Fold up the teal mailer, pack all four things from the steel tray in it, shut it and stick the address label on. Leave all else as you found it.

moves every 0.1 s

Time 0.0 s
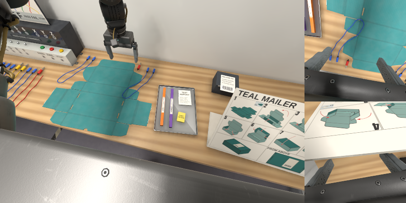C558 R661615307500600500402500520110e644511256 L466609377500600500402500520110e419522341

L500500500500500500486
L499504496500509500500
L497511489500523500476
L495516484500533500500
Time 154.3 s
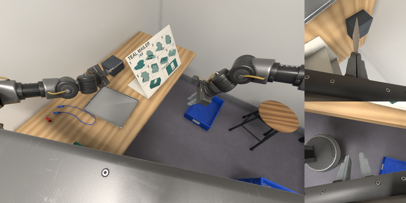C558 R548652344459591511518497598021e620562301 L434643388509552585457425551000e367583309

L521498437504515501500
L529498440504516501500
L538499446505517501500
L545500450506518502500
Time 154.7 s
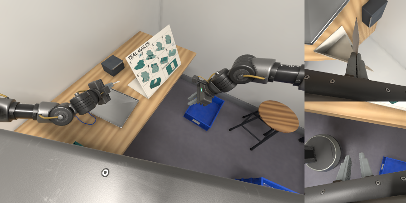C558 R549652344459591511518496598021e620561301 L447642364529548583471421555000e363588300

L551500455506518502500
L556499460505518502500e521533499
L560499467505518501500e527531505
L563499473505517501500e532530509
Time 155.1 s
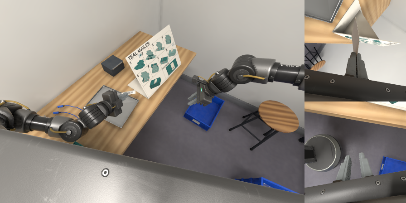C558 R549652344459591511518496598021e620561301 L470641348548543577488417554000e371602300

L566500478505516501500e537529513
L566499483504515501500
L566498485504515501500
L566498485504515502500e543514521
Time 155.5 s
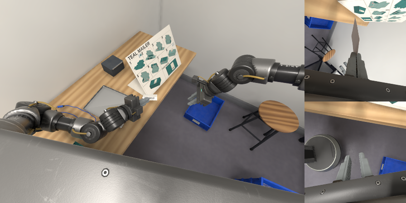C558 R548652344459591511518497598021e620562301 L497641341563539567500413550000e388613305

L566499484504515502500e545509524
L562499485503514501500
L540499490502510501500
hold
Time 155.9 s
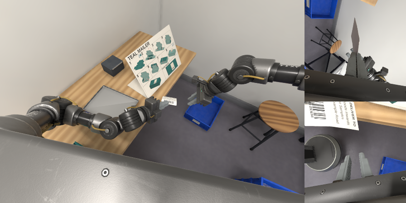C558 R548653344459591511518497598021e619562301 L518641336572538558510411545000e404616313

L500500499
hold
hold
hold
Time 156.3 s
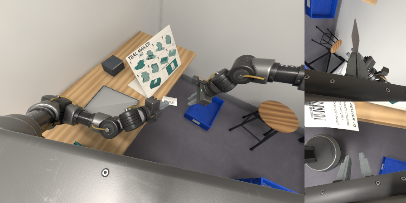C558 R549652344459591511518496598021e620562301 L518641336573538557510412546000e404616314

hold
L500500501
L500500501
hold
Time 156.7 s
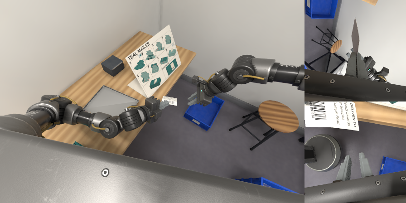C558 R548652344459591511518496598021e620562301 L518641336573538557510412546000e404615314

hold
hold
B500500502
B499500507
B497500516
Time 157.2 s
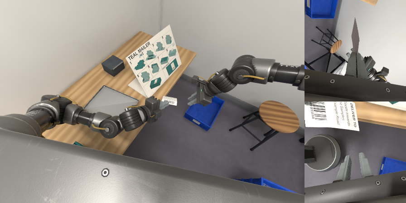C558 R548652344459591511518497598021e619562301 L518641336573538557510412546000e404615314

B496500525
R498499500 L498500499 B495500533
B494500541
B493500548
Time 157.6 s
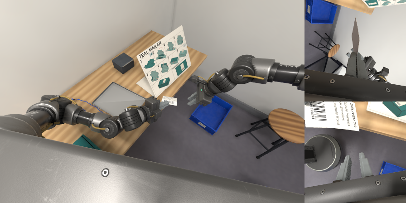C558 R548652344459591511518497598021e619562301 L518641336573538557510412546000e404615314

B492500555
R499500500 L499499500 B491499561
B490499567
B489499572
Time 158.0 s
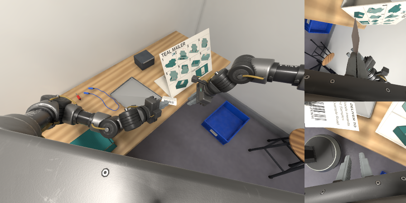C558 R548652344459591511518497598021e619562301 L518641336573538557510412546000e404615314

L499500499 B488499576
L499500499500499500500 B488499580
B488499582
B488499584
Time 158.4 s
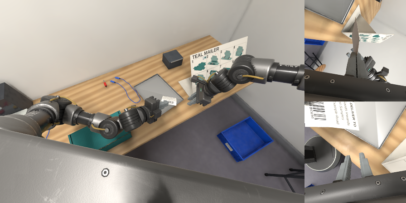C558 R548652344459591511518497598021e619562301 L517641336572538558510412546000e404616313

B487499585
B487499585
R499499499 B487499585
B488499583
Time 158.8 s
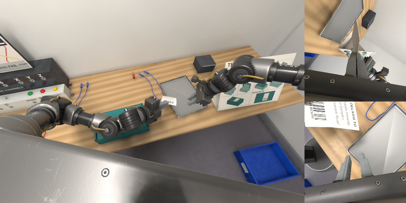C558 R548652344459591511518497598021e619562301 L517641336572538558510412546000e404616313

B488499581
B489499576
R501500500 L501500500 B489499571
B490499566
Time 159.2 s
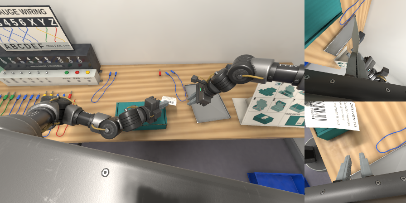C558 R548652344459591511518497598021e620562301 L518641336572538558510412546000e404616313

B491499562
R501500499 B492499556
B493499549
B494499541
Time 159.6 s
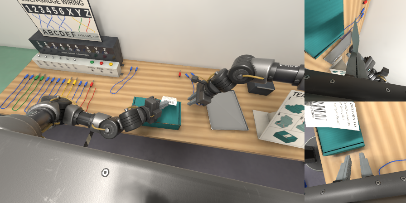C558 R548652344459591511518497598021e620562301 L518641336572538558510412546000e404616313

B495499533
L502500499 B496499525
B498499517
R502500500 L502500500 B499499509
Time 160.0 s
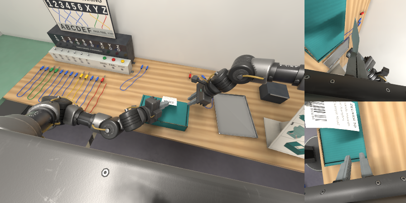C558 R548652344459591511518496598021e620562301 L518641336572538558510412546000e405616313

hold
L501500500500501500500
hold
hold
